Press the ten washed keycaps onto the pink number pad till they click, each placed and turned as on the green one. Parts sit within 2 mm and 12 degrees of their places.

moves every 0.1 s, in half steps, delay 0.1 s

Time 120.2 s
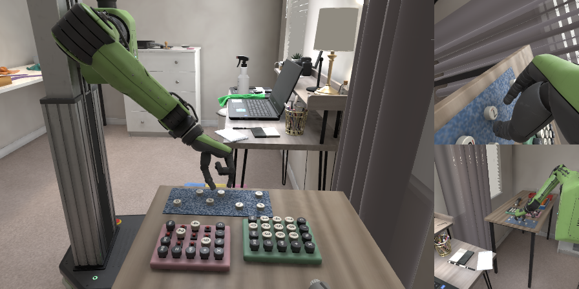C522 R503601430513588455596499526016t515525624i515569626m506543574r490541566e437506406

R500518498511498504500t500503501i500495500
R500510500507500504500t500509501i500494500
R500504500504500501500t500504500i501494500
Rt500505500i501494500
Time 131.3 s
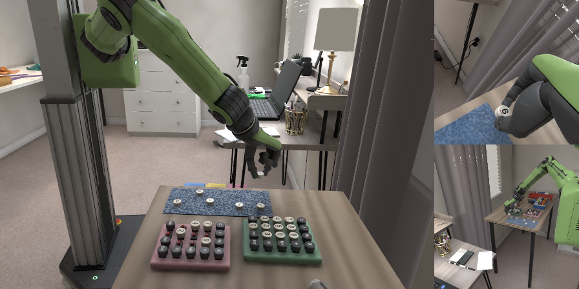C522 R529590427500600501589500545007t515532624i515562625m507545564r490542556e456492416

R491502486502498500500
R480504467504492501500
R470508449506490501500
R464508441508488502500
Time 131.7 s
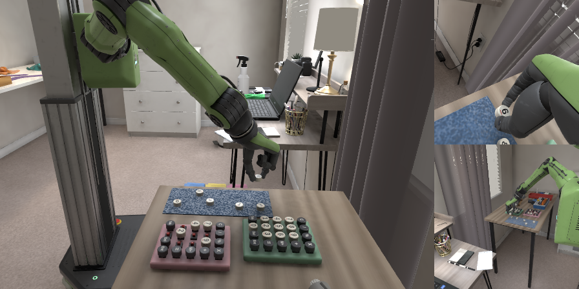C522 R525591421499600504587499549007t515532624i515562625m507545563r490543556e452495414

R458510431508486502500
R452508426506486501500
R447508423504486501500
R441504422502486500500
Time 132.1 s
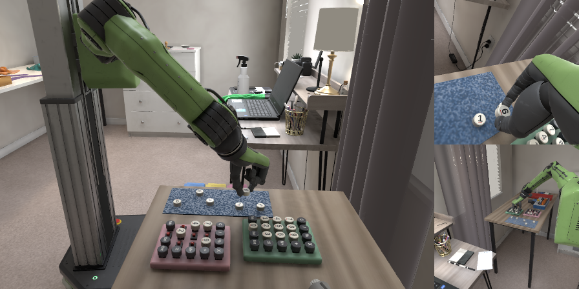C522 R515593406498600509581496558007t515532624i515562625m507545563r490543556e446503410

R439504423500488502500
R439502423496488501500
R440502428494490499500
R439500432494492499500
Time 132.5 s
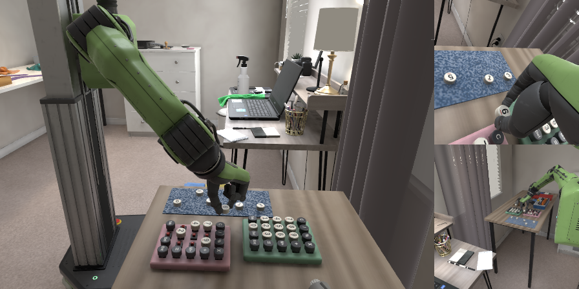C522 R502593389498600507576497565007t515532624i515562625m507545563r490543556e441508407

R442500438494492499500
R448498446492494498500
R458498456492496498500
R468498467494496499500
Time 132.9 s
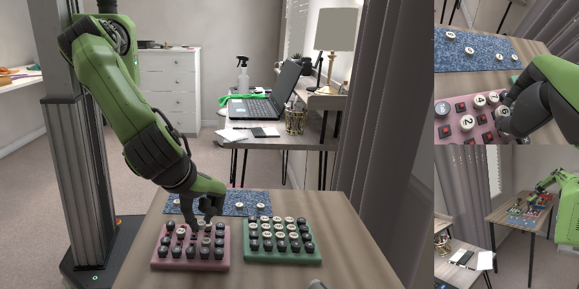C522 R492593378500600503573498568007t515532624i515562625m507545563r490543556e438511406

R481500482
R493500494
hold
hold
hold
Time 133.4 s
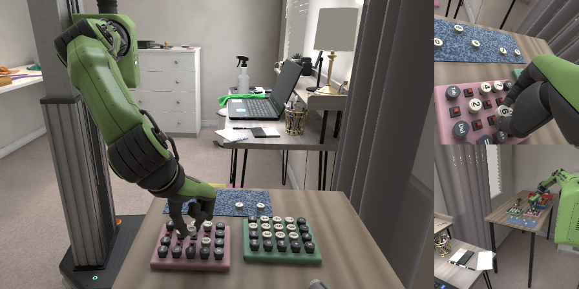C522 R488593374500600501572499569007t515532624i515562625m507545563r490543556e437513406

hold
R502504500
R502516500e500516500
R500530500e500528500
R500534500e500532500
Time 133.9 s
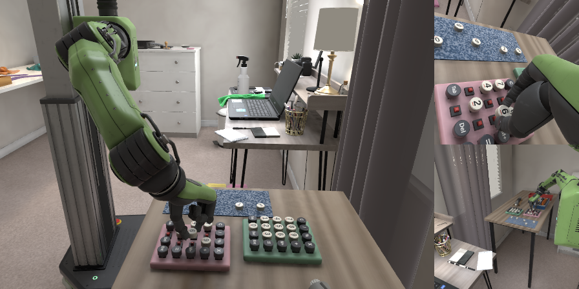C522 R488595374500600501572499569007t515532624i515562625m507545563r490543556e437514406

R500526500e500526500
hold
hold
hold
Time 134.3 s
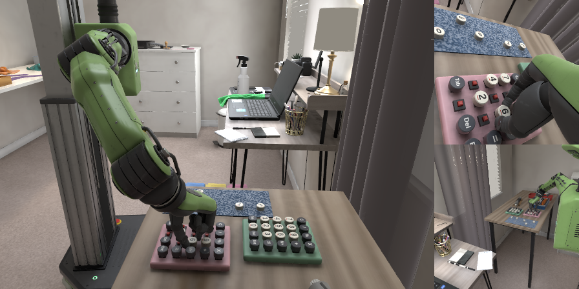C522 R488600374500600501572499569007t515532624i515562625m507545563r490543556e437519406

hold
Rt501510497i502491497m500500499
Rt500504499i500496499
Rt500499500i500501500m500500501
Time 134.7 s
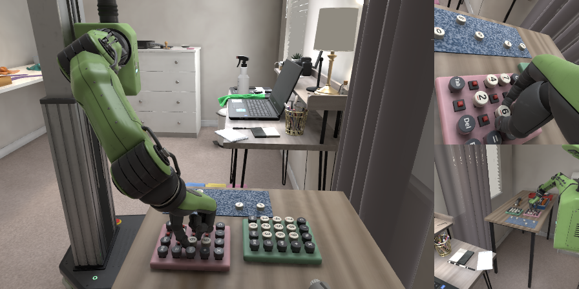C522 R488600374500600501572499569007t515532624i516562625m507545563r490543556e437519406

R500500500t500498500i500502500m500500501
Rt500497500i500503500
hold
Rt500497500m500500501r500500501
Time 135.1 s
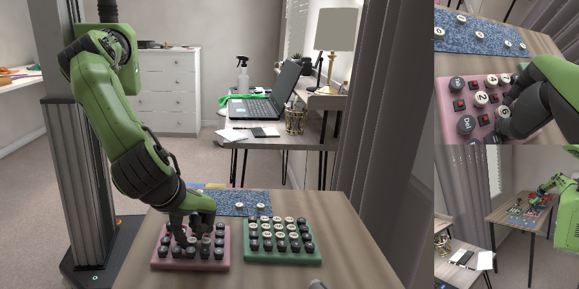C522 R488600374500600501572499569012t515528624i515565625m507545564r490543556e437519406

Ri500501500m500499505r500498505
hold
Rt500498500m500500502
Rm500500501r500500501
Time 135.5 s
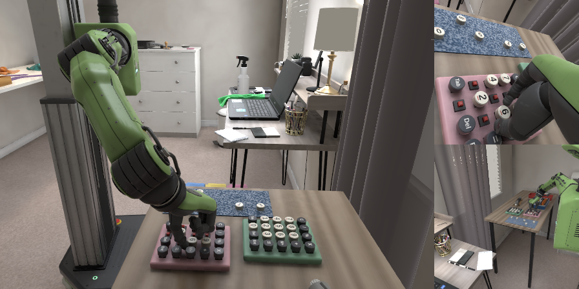C522 R488600374500600501572499569013t515528624i515566625m507544568r490541561e437519406

Rt501497500
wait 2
R500494500t500497501e500492500
R498480500e500480500
R498468500t500497501e500466500
R500466502t500500501m500500502r500500501e500464500
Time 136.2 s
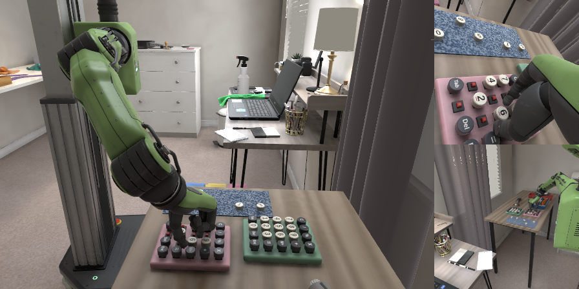C522 R488598374500600501572499569015t515525624i515566625m507544568r490541561e437518406

R500478502t500501500i500501500m499499503r500500503e500474500
Rm499499504r500499504e500490500
R500500500
Rm500500502r500500502
